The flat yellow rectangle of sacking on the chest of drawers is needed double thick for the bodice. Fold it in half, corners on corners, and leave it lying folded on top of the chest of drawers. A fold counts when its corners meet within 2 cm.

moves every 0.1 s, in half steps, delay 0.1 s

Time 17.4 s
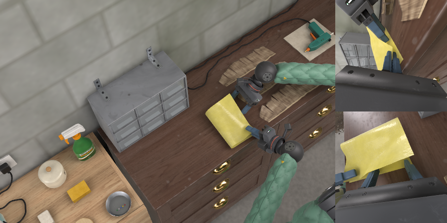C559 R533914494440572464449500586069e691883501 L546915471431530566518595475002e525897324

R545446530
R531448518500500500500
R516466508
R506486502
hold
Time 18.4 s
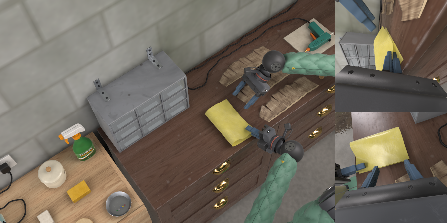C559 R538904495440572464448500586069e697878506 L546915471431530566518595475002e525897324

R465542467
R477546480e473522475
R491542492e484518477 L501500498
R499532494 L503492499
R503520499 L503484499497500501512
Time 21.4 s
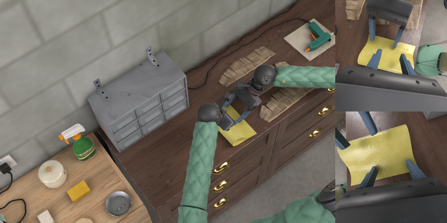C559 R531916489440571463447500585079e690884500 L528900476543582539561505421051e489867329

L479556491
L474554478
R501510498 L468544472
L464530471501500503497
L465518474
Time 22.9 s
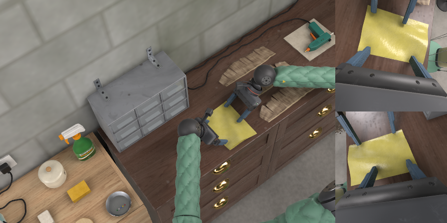C559 R531916489440571463447500585079e690884500 L514916469549580536559500420109e490867323

L504480498
R503504499 L501454496
R504482501 L486424488
R511456505 L473412479
R530424520 L464404471
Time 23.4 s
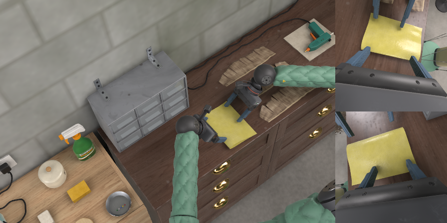C559 R531914489441572463448500585079e690884500 L512906467548580536559500420110e488864322

R551412535 L462408467
R558418539 L465426469
R551438532 L474448478
R530464520 L486474488
hold
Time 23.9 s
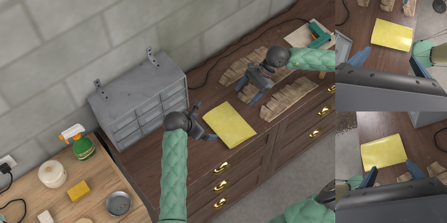C559 R543895498441572464448500585079e700876508 L503887460548580536559500420110e481853315

L500500500
hold
hold
hold
hold
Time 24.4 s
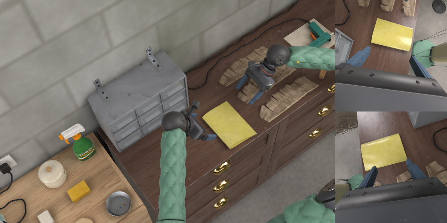C559 R543895498441572464448500585079e701875509 L502887460548580536559500420110e481852314

hold
hold
hold
hold
hold
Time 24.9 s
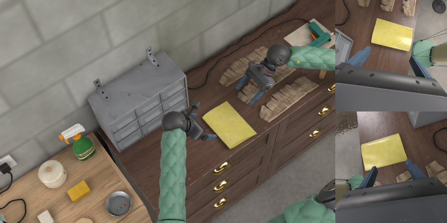C559 R543895498441572464448500585079e701875509 L502887460548580536559500420110e481852314

hold
hold
hold
hold
hold
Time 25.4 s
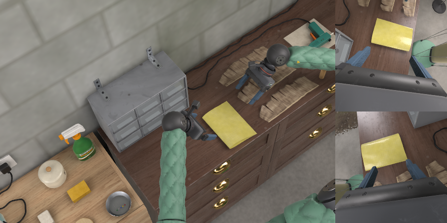C559 R543895498441572464448500585079e701875509 L502887460548580536559500420110e481852314

done
